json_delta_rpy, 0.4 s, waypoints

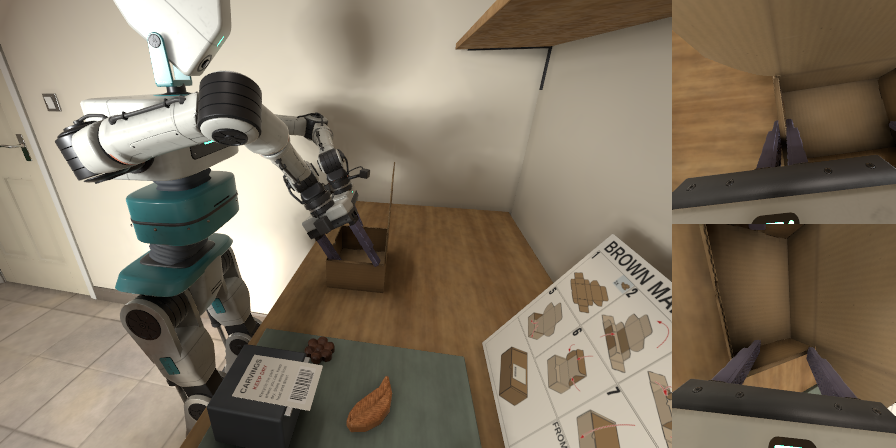R 511 -53 68, 53 -6 -84, 82 -21 53, 87. L 500 150 40, 38 -1 -92, -2 -100 1, 9. Base. Camera 581 -743 493, -17 90 -41, 98 18 -1

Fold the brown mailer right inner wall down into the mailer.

{"right": {"position": {"x": 0.2, "y": 3.2, "z": -22.0}, "rotation": {"roll": -2.0, "pitch": 2.2, "yaw": -0.4}, "grip": 0.66}, "left": {"position": {"x": 3.2, "y": 11.9, "z": 0.3}, "rotation": {"roll": 0.7, "pitch": 0.4, "yaw": 0.1}, "grip": 0.05}, "base": {"forward": -0.5, "left": 0.1, "turn_left": 0.0}}
